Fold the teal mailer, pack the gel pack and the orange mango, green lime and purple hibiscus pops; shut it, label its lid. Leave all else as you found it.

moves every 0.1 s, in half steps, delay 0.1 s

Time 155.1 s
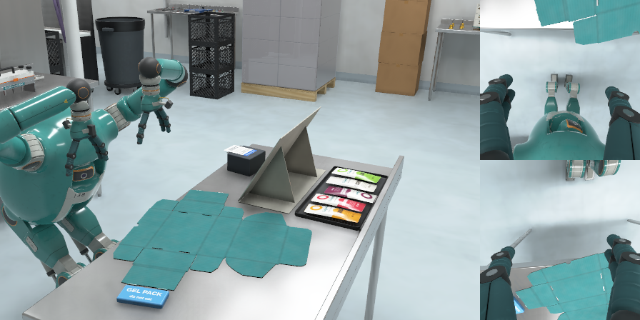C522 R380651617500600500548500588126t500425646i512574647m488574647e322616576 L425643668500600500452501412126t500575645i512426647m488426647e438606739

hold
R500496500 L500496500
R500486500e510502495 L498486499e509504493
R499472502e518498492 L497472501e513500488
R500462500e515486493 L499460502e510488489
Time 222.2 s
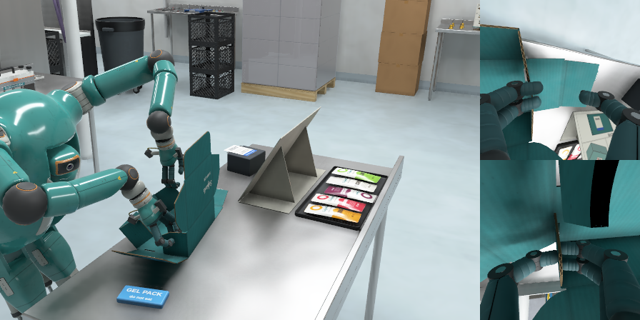C522 R454687560555584497520491598000t500491628i512505630m488506629e381627501 L450672635519595526523470592046t500533630i512472628m488468630e432584687

L530512494i500494504
L530512494i500493504
L528514493i500493504
L528516493i500493504
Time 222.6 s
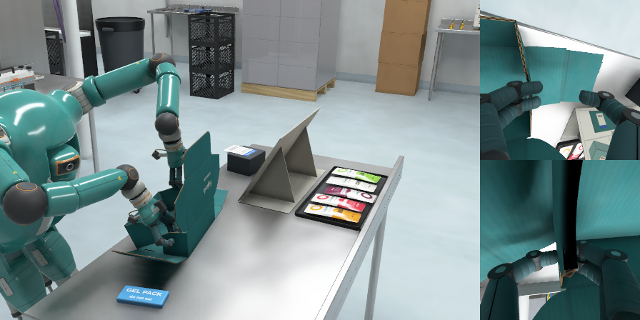C522 R454687560555584497520491598000t500491628i512505630m488506629e381627501 L456674633519595526523470593046t500533630i512471629m488468630e433586685

L528518493i500493504
L526520492i500493503
L524522492
L524524494i500494502e504512482
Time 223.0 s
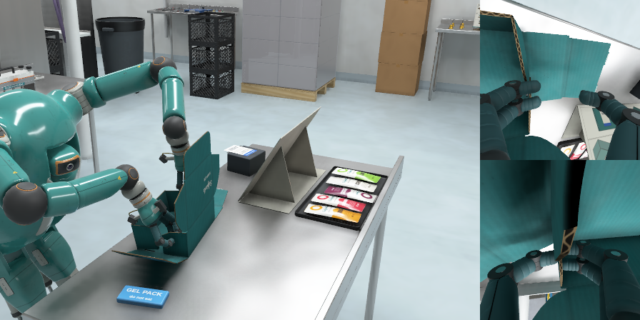C522 R454687560555584497520491598000t500491628i512505630m488506629e381627501 L462676632519595526523470593048t500533630i512468631m488468630e434589683

L519524494
L515522493i500496501
L509518493i500497501
L503516492i500497501
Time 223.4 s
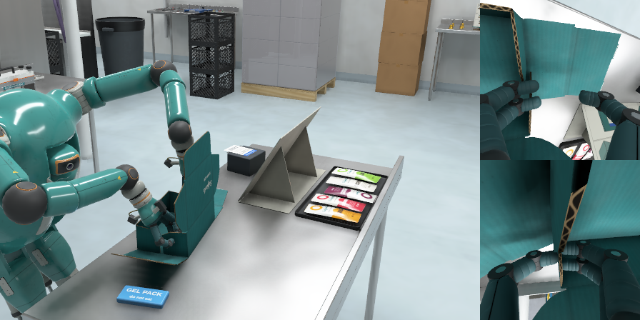C522 R454687560555584497520491598000t500491628i512505630m488506629e381627501 L466679630519595526523470593048t500533630i512466632m488469630e435592680

Li500498501m500498502
Lm500496502
Lm500495503
Lm500494503
Li500498502m500493504
L499514502502500494500m500492504
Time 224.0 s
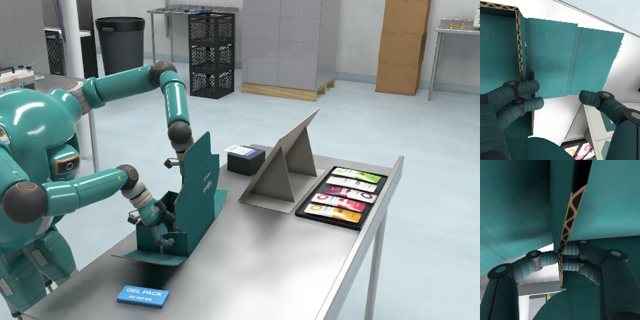C522 R454687560555584497520491598000t500491628i512505630m488506629e381627501 L466679629519595525523471593046t500533630i512467631m488472629e435592679

L497512503502500490500m500491504
L494514504502498490500i500498502m500490504
L492514504502498490500i500498501
L493514502502500494500m500490503
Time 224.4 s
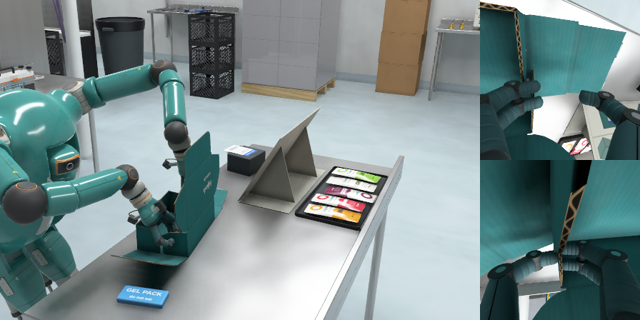C522 R454687560555584497520491598000t500491628i512505630m488506629e381627501 L466679629525594524521471593047t500533630i512468631m488471630e435591680

Lm500491502
Lm500491502
hold
Rt500512492i500490494m500490495 Li500497502m500491502
Rt500504498i500496499m500496499 Lm500490502
Rt500499500i500501500m500501500
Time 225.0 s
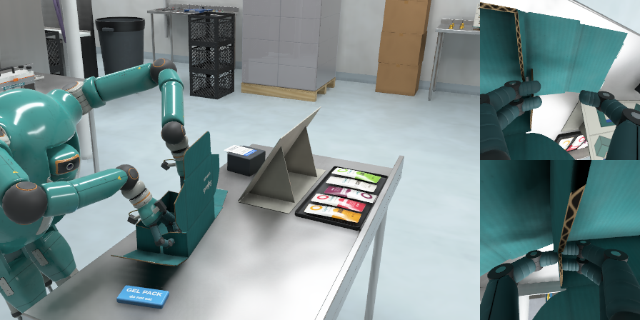C522 R454687560555584497520491598000t500490628i512505630m488506629e381627501 L465679630527593523519471594047t500533630i512468630m488469631e435590681

Rt500498500i500502500m500502500
Rt500497500i500503500m500503500
Rt500496500i500504500m500504500
Rt500488502i500515500m500514500
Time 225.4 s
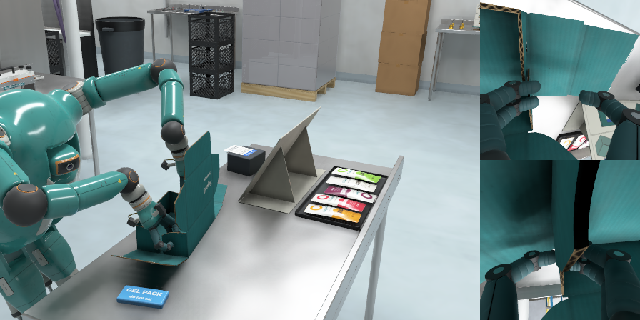C522 R454690560554584497520491598003t500488628i512508630m488508630e381628501 L465679629527593523519472594049t500533630i512468631m488465631e435590681

Rt500481502i500520500m500521501 Lm500495502
Rt500480506i500526508m500526509 Lm500497502
Rt500480513i500522515m500522516
Rt500485514 Lm500498502
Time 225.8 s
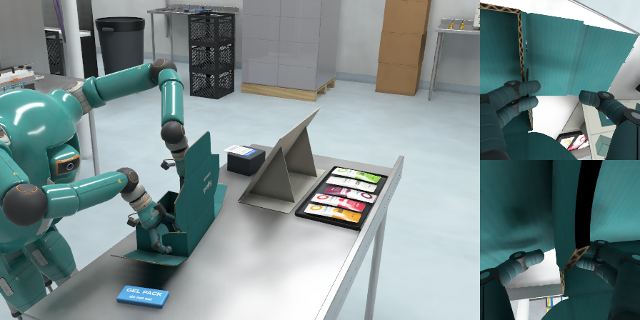C522 R454690560554584497520491598046t500468633i512531635m488532635e381628501 L465679629527593523520472594050t500533630i512468631m488464631e435590681

Lm500499502
Rt500496504i500504503m500503503
Lm500499502
Rt500500499m500502501
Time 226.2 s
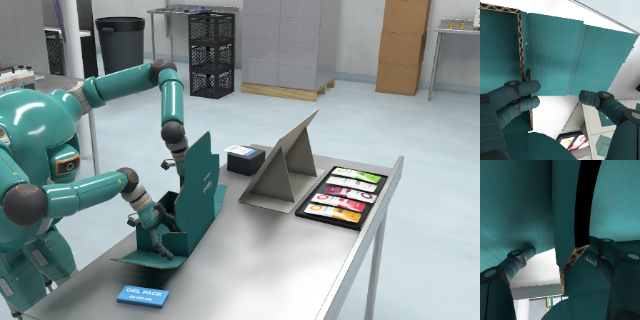C522 R454690560554584497520491598070t500456646i512543646m488543646e381628501 L465679629527593523520472594049t500533630i512468631m488466631e435590681

Rt500499498m500501500 Lm500498502
Rt500499500 Li500498501m500498502
hold
hold
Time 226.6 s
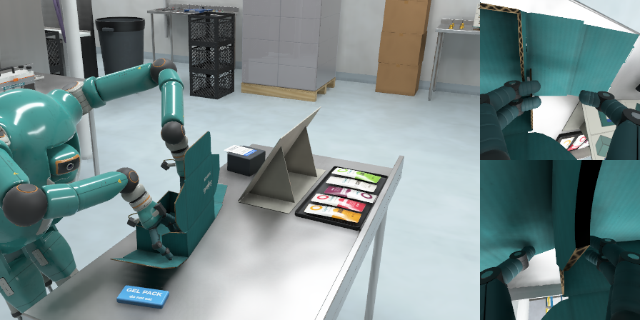C522 R454690560554584497520491598071t500455645i512544646m488544647e381628501 L465679629527593523519471594048t500533630i512468631m488468631e435590681

hold
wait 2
R500496500
R493470502 Lm500496502
R485438501
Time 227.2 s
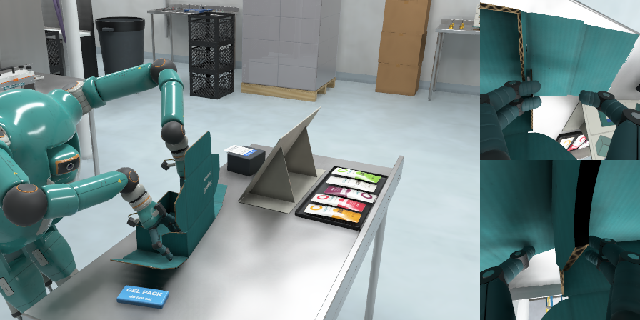C522 R454690560554584497520491598072t500455645i512544646m488544647e381628501 L465679629527593523519471594047t500533630i512468631m488469631e435590681

R473426486
R466430464501500503500 Li500497501
R461452437505500508500
R461474415509500516500 Lm500495502
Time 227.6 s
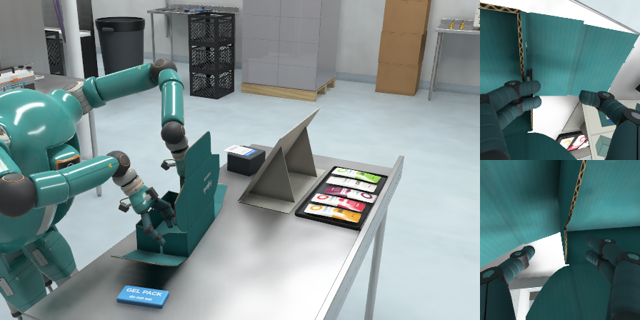C522 R449677558554584497520491598072t500455645i512544646m488544647e375619497 L465679629527593523519472594047t500533630i512468631m488469631e435590681

R463490402511498521500e414456460
R467498397515498524500 Li500498501
R468504395516498527500
R468506395515498529500
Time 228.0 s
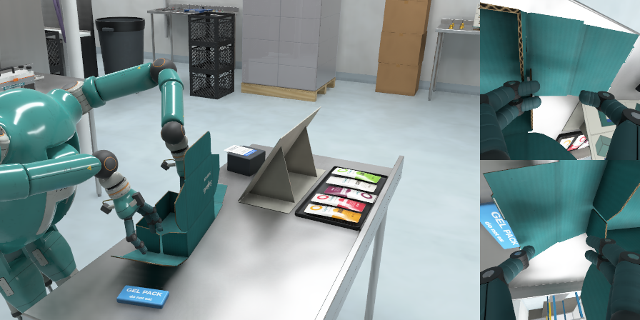C522 R441671540543590503521487597072t500455645i512544646m488544647e358610488 L465679629527593523519471594048t500533630i512467631m488468631e435590681

R470506395514496526500
R470510400513496524500
R473530411509498516500 Li500499501
R481550429504500508500
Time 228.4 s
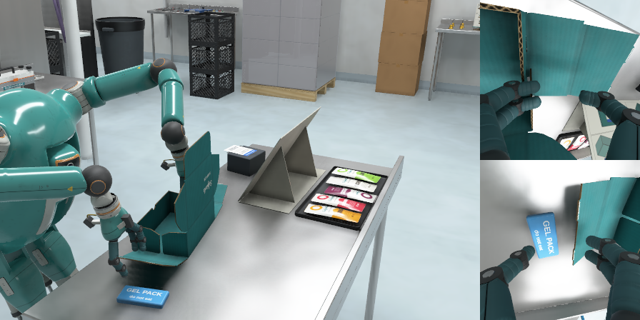C522 R432673514522596515523480595072t500455645i512544646m488544647e348608485 L465679629527593523519472594048t500533630i512468630m488468631e435590681

R491566461
R499568491e511520500
R506542519e516512502
R510506536e516504504 Li500498502
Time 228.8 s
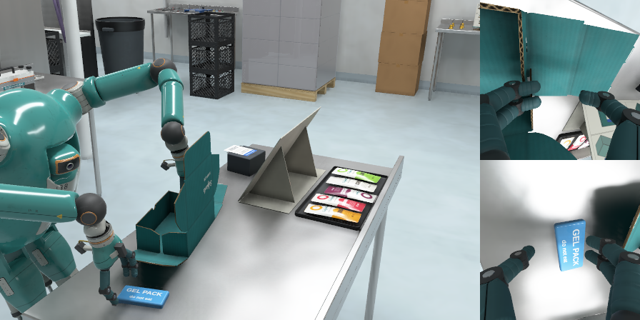C522 R430686504519597517523479595072t500455645i512544646m488544647e347611485 L465679629527593523520472594048t500533630i512468630m488468631e435590681

R513472541 Lm500495502
R510458542
R511454546
R514454550502498501500
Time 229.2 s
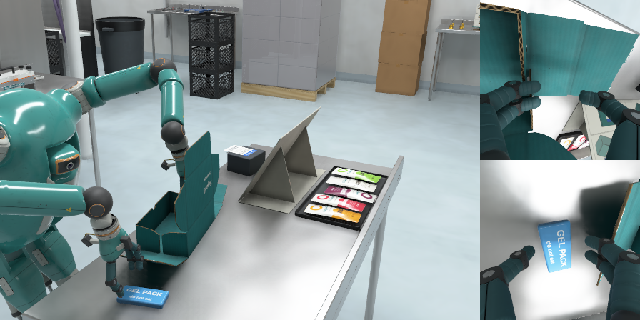C522 R432682512519597517523479595071t500455645i512542646m488544647e349611485 L465679629527593523520471594048t500533630i512468631m488468631e435590681

R516462555509498499500
R517472559517498495500i500503500
R518482562521496495500
R520486563524496494500 Li500497502m500497502
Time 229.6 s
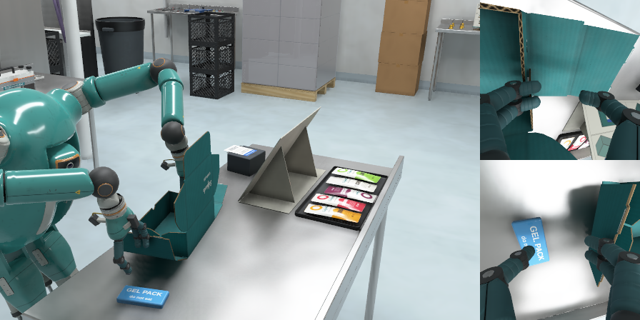C522 R435674524521595523522472594071t500455645i512543646m488544647e352610486 L465679629527593523520472594048t500533630i512469630m488467631e435590681

R520488561524496494500i500500501e516508504
R520490563521496495500i500499500e518508504
R519492564521496495500e519516505 Li500497502
R520490563519498494500e519514507
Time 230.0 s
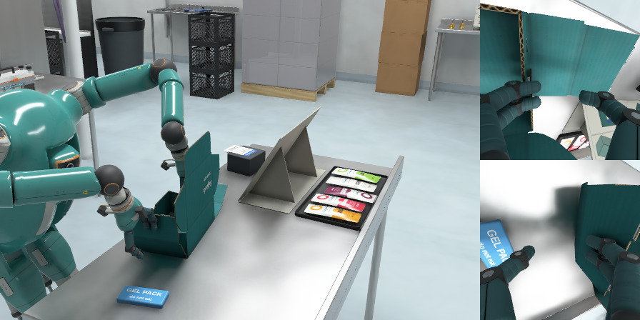C522 R439671538524589539518456588072t500455645i512544647m488544647e356612487 L465679629527594523520472594048t500533630i512469631m488468630e435591681

R520492563512498496500 Li500497502
R519492564i500501500
R517506564502500501500i500502500 Li500497501
R518518562
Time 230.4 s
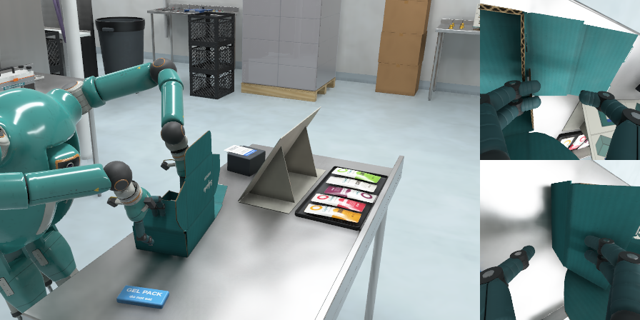C522 R443669551525584548515448584071t500455645i512542646m488543646e362615489 L465679629527593523519471594048t500533630i512468631m488468631e435590681

R516534555i500504500
R513542545
R508534526i500505501 Li500498501
Ri500504501
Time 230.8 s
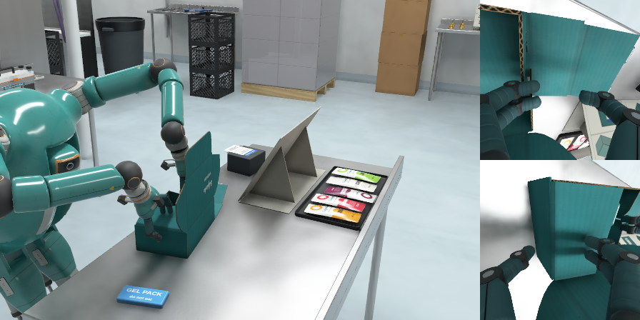C522 R446674563525584549515447583071t500455646i512543646m488544646e370620493 L465679629527593523519471594048t500533630i512467631m488468630e435590681

hold
Li500499501
R500504500496500501500t500503495i500497498m500496494
R496516505485504501500t500505493i500496497m500495493e512486507
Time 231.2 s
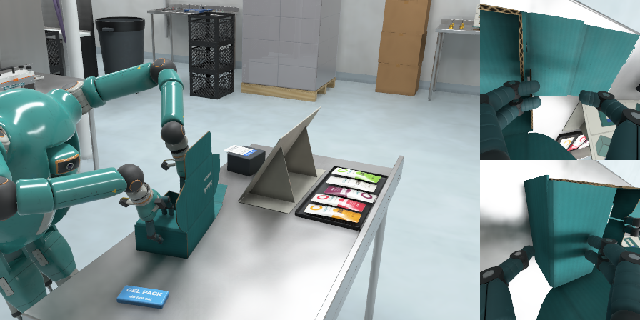C522 R446676564525584549515447583073t500455646i512547647m488544646e370621494 L465679629527593523519471594048t500533630i512467631m488468630e435590681

R495528509472506501500t500505493i500495497m500496493
R497534508467506503500t500505493i500492493m500496493
R502538505466506507500i500497500m500496493 Li500499500
R506538502467506509500m500495494
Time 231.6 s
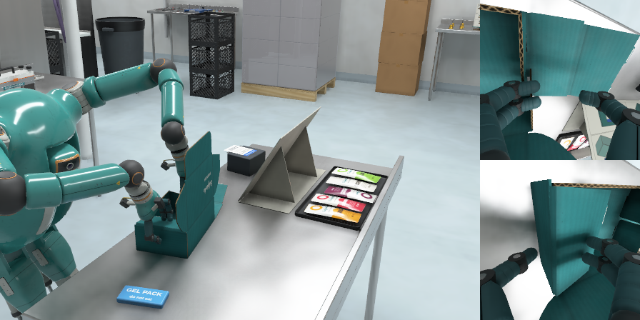C522 R445681565526591534518461590062t500461638i512543643m488537638e375618496 L465679629527593523519472594048t500533630i512467631m488468630e435590681

R504536499467506509500t500501498m500495495
R503530497474506508500m500499499 Li500499501m500495503
R503524497481504506500t500502498m500501501
R502520494483502505500t500502497
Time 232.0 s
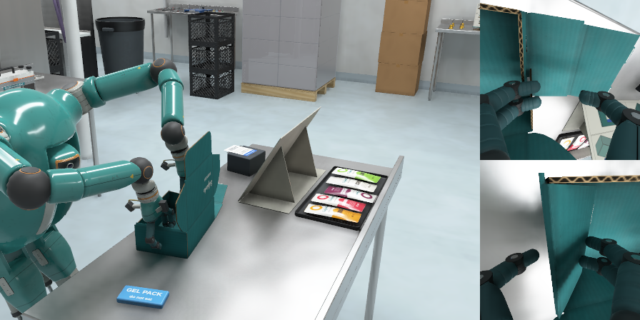C522 R446688565521597511524484596056t500464634i512543644m488532632e384619504 L465679629527593523519471594048t500533630i512468630m488468630e435590681

R502518494486502503500t500503496
R500516494486504503500
R500514494486502503500
R498510493491502501500
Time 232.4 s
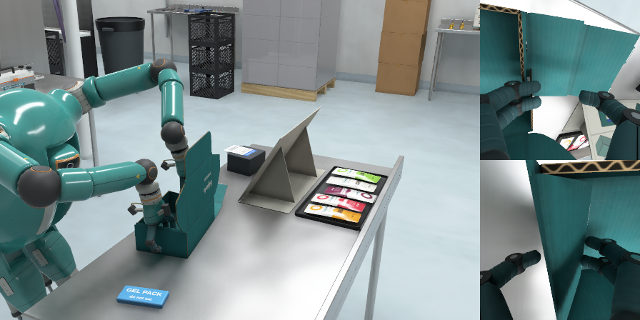C522 R446692563518598500526495596054t500467630i512542644m488534633e388620507 L465679629528593523519471594047t500533630i512468630m488468630e435590681

R500506494496500499500t500501500
R499504496497500497500t500500503i500498500m500498500
R499504497498500495500t500505503i500490499m500492498 Lm500494503
R501504498499500496500t500514499i500481497m500485496 Li500498502
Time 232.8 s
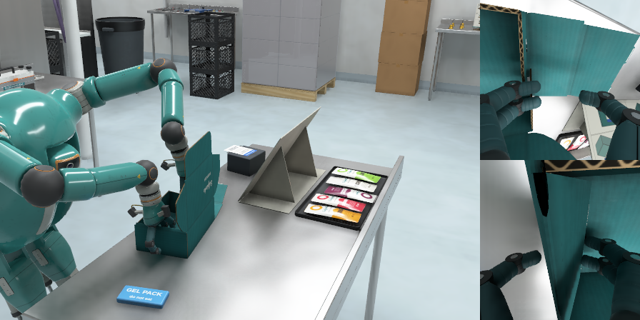C522 R446694562519598495527500596054t500467630i512542644m488535633e389620508 L465679629528593523520471594047t500533630i512468630m488468631e435590681

R501504498499500496500t500520494i500476495m500481494
R499504496
R501502492498500495500t500516489i500482485m500480491
Rt500514491i500482480m500481492
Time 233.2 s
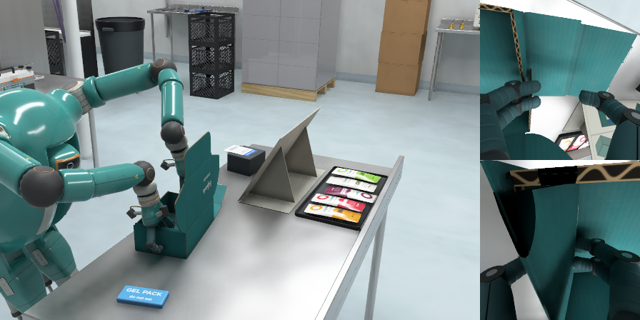C522 R446694562522597495527499596024t500483628i512526642m488523630e389620508 L465679629527593523520472594048t500533630i512468631m488468631e435590681

R499502496499502496500t500512493i500486483
R500500500499500496500t500514495i500490492m500482493
R500500500499500496500i500494498m500483492
R502500501499500497500t500513494i500495500m500482491
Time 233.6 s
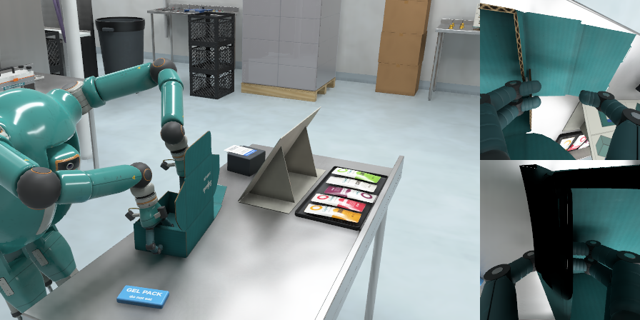C522 R446694561525597494527499596011t500488625i512516628m488515629e388620507 L465679629527593523520471594048t500533630i512469631m488468631e435590681

R502500501t500514493i500494500m500481489 Li500497501
Rt500514491i500493499m500480487
hold
Rt500515490i500494499m500479486 Lm500495502
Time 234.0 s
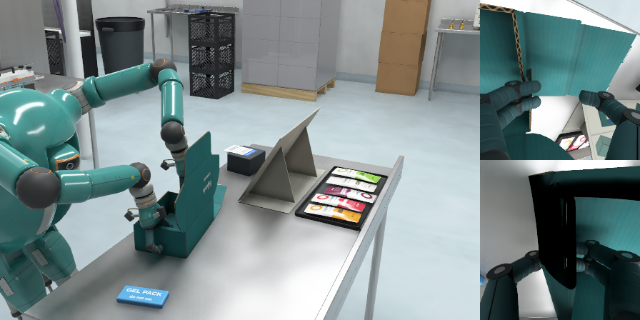C522 R445694561526596493527500596007t500490626i512515630m488514631e387620506 L465679629527593523520471594048t500533630i512468631m488468631e435590681

Li500497501
Ri500496500m500479485
hold
R503500503498502495500
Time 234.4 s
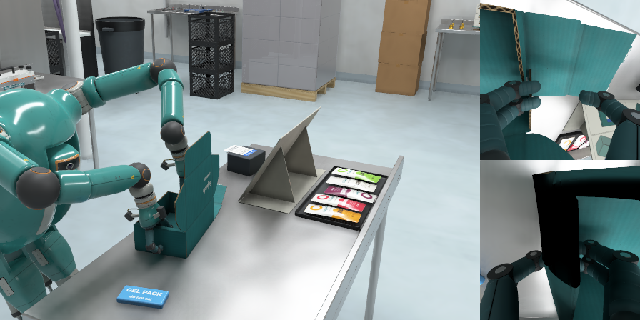C522 R445694561526596493527500596006t500491626i512514631m488513631e387620506 L465679629527593523520471594048t500533630i512468631m488468631e435590681

R501502503491502488500i500497501m500479484
R499504504487502483500
R496504505488504481500t500514490i500498502m500479483e506500506
R497506503489504483500t500516489i500496500m500477482
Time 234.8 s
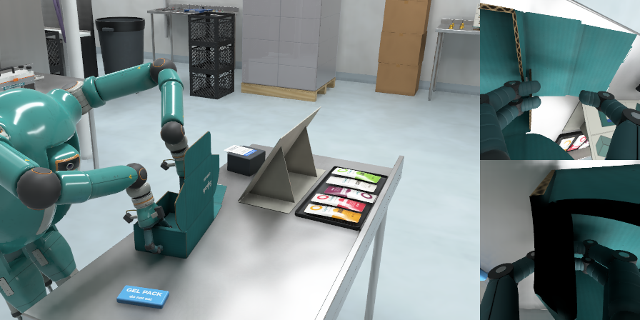C522 R445695561533594487527503596005t500492626i512514632m488513631e388621507 L465679629527593523520471594048t500533630i512468631m488468631e435590681

R499508502493502489500
R499512502496502494500
R499516502m500476481
R499522502
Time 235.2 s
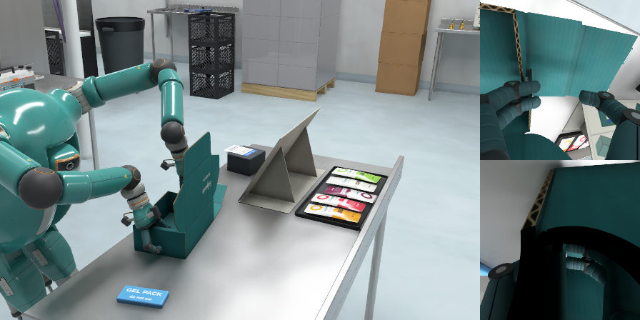C522 R445695561540590483529506596004t500492626i512514633m488513631e388621508 L465679629527593523520471594048t500533630i512468631m488468631e435590681

R499528502
R500530500t500514491i500487488m500480490
hold
hold
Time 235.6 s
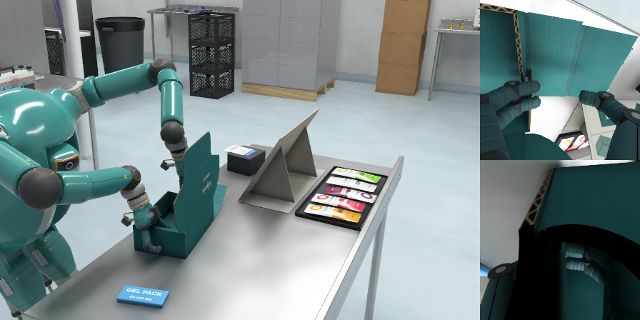C522 R445695561540590483529505596004t500491626i512513631m488513631e388621508 L465679629528593523519471594048t500533630i512468631m488468631e435590681

R498530499 Lm500496503
Li500498502
Rt500512494i500491494m500483492
Rt500509496i500494495m500486493
Rt500507498i500496497m500488495
Rt500505499i500498498m500490496
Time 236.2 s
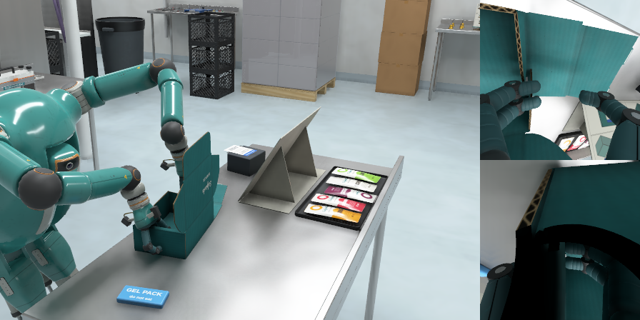C522 R445695561540590483529505596004t500491626i512513630m488512631e388621507 L465679629527593523519472594048t500533630i512468631m488468631e435590681

R498530499t500504500i500499499m500491497 Lm500495502
Rt500503500m500492497
Ri500500499 Li500498501
Rm500493497
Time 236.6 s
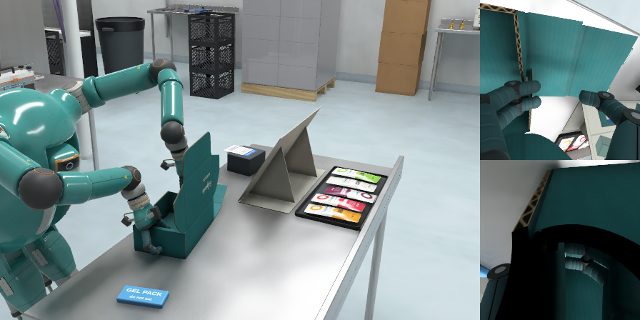C522 R445696561539590484529505596005t500490627i512513630m488512631e388621508 L465679629527593523519472594048t500533630i512468631m488468631e435590681

Rt500502500m500494498
Rt500501500m500497499
R499530497t500500499i500500501m500499500
Rt500499500m500501500
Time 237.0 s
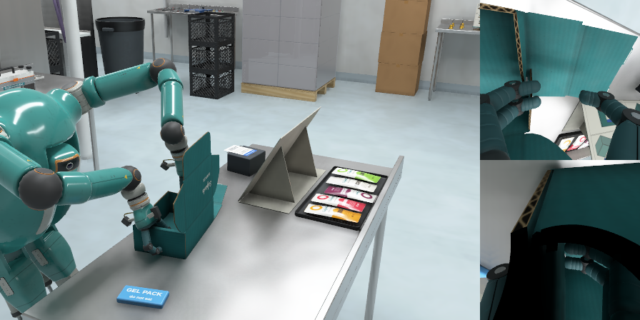C522 R445696561539591484529505596006t500489628i512513629m488512631e388621508 L465679629528593523519472594048t500533630i512468631m488468631e435590681

R499530497i500501500
hold
R499530497t500501500
Ri500499500
Ri500498500
Rt500501499 Lm500496502
Rt500499501i500501501m500498499
Rt500504498i500498499m500494497
